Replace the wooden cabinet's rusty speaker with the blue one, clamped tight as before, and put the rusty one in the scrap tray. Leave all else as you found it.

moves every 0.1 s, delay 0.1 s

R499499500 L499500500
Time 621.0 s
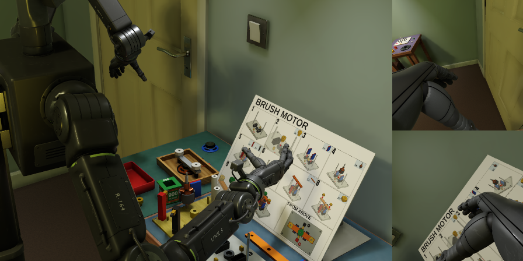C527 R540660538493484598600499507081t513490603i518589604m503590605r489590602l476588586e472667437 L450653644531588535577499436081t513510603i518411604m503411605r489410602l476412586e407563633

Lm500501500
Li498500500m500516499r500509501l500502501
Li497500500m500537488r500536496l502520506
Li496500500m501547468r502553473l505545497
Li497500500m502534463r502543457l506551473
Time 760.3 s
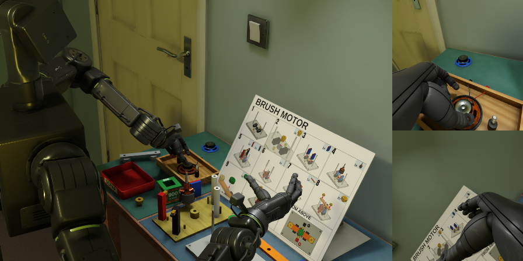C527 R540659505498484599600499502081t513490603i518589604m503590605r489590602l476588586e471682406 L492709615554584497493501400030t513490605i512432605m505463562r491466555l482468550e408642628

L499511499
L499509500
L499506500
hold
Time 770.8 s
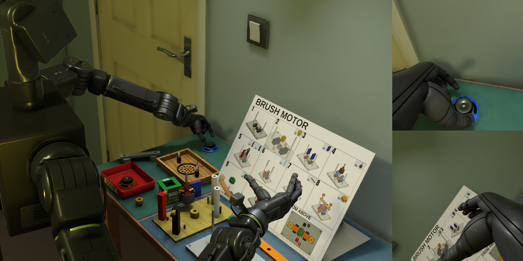C527 R540659505498484599600499502081t513490603i518589604m503590605r489590602l476588586e471682406 L509712654554582481468500405030t513490604i513432605m506464562r492466555l482467550e409648628

L500510501
L500512501
L500511501
L500509499
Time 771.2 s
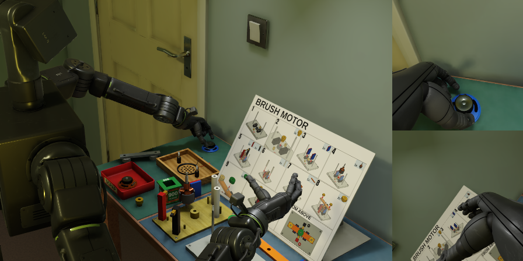C527 R540659505498484599600499502081t513490603i518589604m503590605r489590602l476588586e471682406 L509715654554582482468500405030t513490604i513432605m506464562r492466555l482467550e410649627

L499507499
hold
L499502500
hold
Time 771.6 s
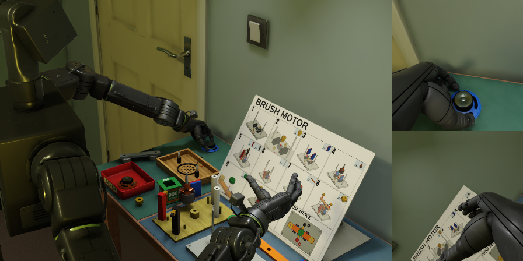C527 R540659505498484599600499502081t513490603i518589604m503590605r489590602l476588586e471682406 L509717654554582481468500405030t513490604i513432605m506464562r492466555l482467550e410650627

hold
hold
L499499499t500494500i500506500
L500499498t500488500i500511500
Lt500498500i500502500
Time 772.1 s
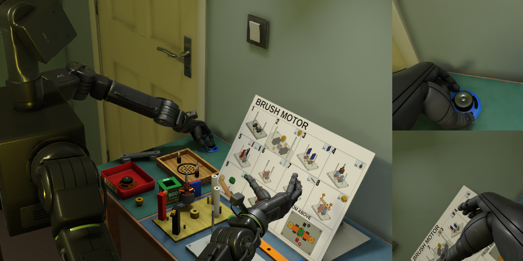C527 R540659505498484599600499502081t513490603i518589604m503590605r489590602l476588586e471682406 L509717654554582482468500405025t513487604i513435605m506464562r492466555l482467550e411651627

Lt501490499i501509499m500500499r500500499l500500499
Lt500496499i500506499r499500500
Lt501487497i501515497m500500498r500500498l500500498
Lt502479494i503522493m500500497r500500497l500500498
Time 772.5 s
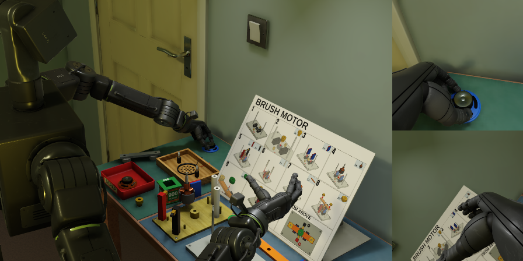C527 R540659505498484599600499502081t513490603i518589604m503590605r489590602l476588586e471682406 L510717654554582482468500405018t513482604i513439605m506464562r492466555l482467549e411651627

Lt502477493i504524492
Lt501477493m500500497r500500498l501500498
Li502525491m500500497r500500498
Lr500500498l501499498
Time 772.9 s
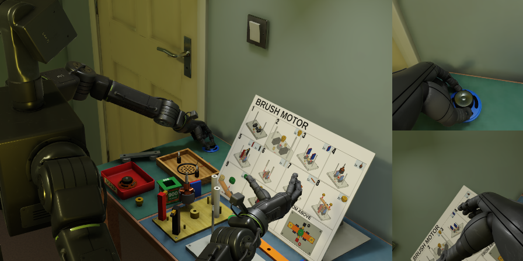C527 R540659505498484599600499502081t513490603i518589604m503590605r489590602l476588586e471682406 L510717654554582482468500405017t513481604i515439606m506464558r492466552l482467547e411651627

Lt502478493m500500497r500500498l500500498
hold
Lt501477493i504525492m500500498r500499498l500500498
L499497499
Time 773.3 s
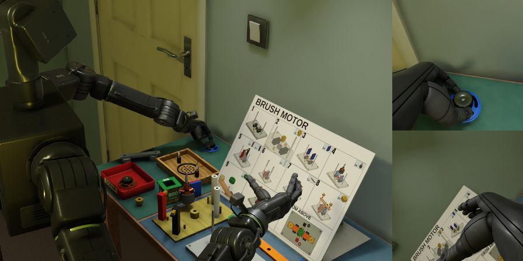C527 R540659505498484599600499502081t513490603i518589604m503590605r489590602l476588586e471682406 L510717654554582482468500405017t515481604i512439605m506464555r492467549l482467545e411651627

L499492499
L499485499500499500500m500499499r500499499l500499500
L498476498500498500500
L496467492500496500500e490484505
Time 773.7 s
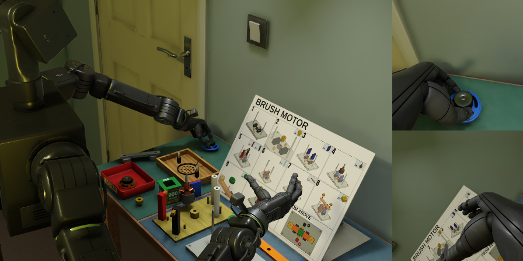C527 R540659505498484599600499502081t513490603i518589604m503590605r489590602l476588586e471682406 L510715654554582482468500405017t515481604i512439606m506463554r492465548l482466543e410650627

L491458482500494500500e483481506
L484460467500492500500t499478493m500499499r499499499l500499499e479483506
L477469451500490500500e478490504
L472481440500489500500e481495503
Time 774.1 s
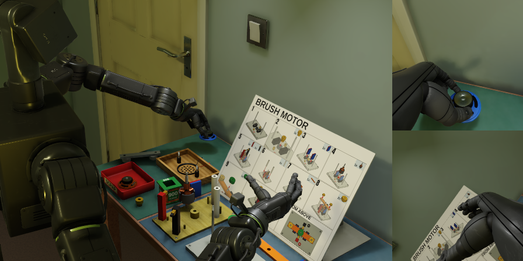C527 R540659505498484599600499502081t513490603i518589604m503590605r489590602l476588586e471682406 L507703647555582486475500403018t514481604i512439606m506462553r492464547l482465543e405645629

L469491434500489500500
L469497435500489500500
L471501440500491500500
L476504450500493500500
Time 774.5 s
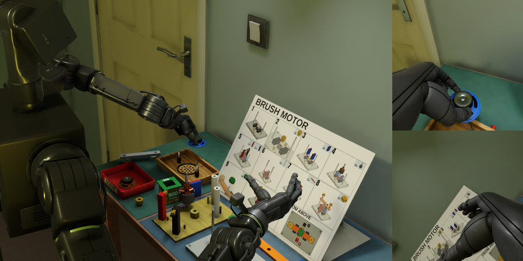C527 R540659505498484599600499502081t513490603i518589604m503590605r489590602l476588586e471682406 L497700628557582493487501401018t514481604i512439606m506462552r491464547l482465543e400644629

L481509462500495500500
L488510474499496500500
L493508485499498500500
L497503493
